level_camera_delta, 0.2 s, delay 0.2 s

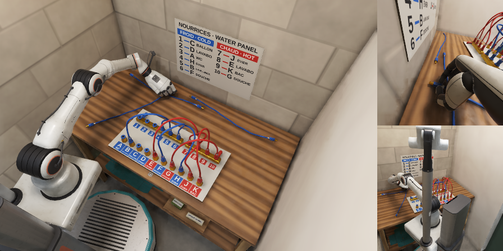R -114 1111 1094, 33 91 26, 71 -6 -70, 0, tips 24 50 156, 26 81 157, 9 62 95, -14 58 85, -30 57 77. Base. Camera 1124, 0 80 59, 100 0 0

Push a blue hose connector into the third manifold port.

R481462479476483495500t504524487i505478486m500501495r499501495l500502496 B500500500
